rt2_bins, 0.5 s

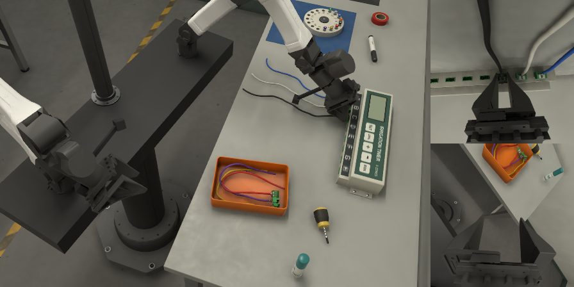R 259 -227 133, 60 28 -75, 75 -52 41, 75. L 608 330 23, 74 15 -65, -21 98 -2, 19. Camera 663 -585 966, -29 53 -80, 86 50 2

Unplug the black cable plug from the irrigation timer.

0 128 128 128 128 128 128 0 102 122 144 130 146 127 224
